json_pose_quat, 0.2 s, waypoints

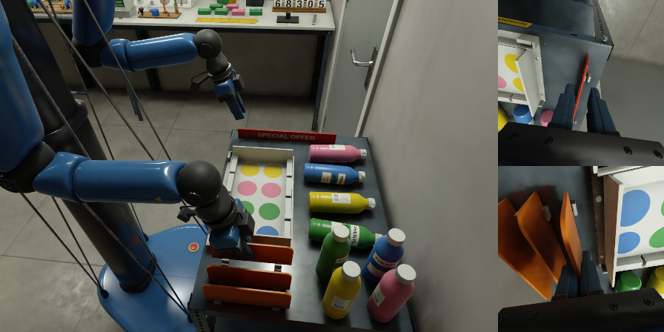R 390 -224 930, 34 0 -94, 0 100 0, 8. L 313 225 970, 34 0 -94, 0 100 0, 22. Base. Camera 442 -555 1517, -9 71 -70, 99 12 -2
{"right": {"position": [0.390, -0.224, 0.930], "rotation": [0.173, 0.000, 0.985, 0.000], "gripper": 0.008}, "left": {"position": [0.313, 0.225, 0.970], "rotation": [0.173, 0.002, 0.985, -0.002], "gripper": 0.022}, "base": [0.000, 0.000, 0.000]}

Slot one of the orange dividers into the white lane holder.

{"right": {"position": [0.389, -0.198, 0.966], "rotation": [0.174, 0.003, 0.985, -0.004], "gripper": 0.000}, "left": {"rotation": [0.173, 0.000, 0.985, -0.002]}}
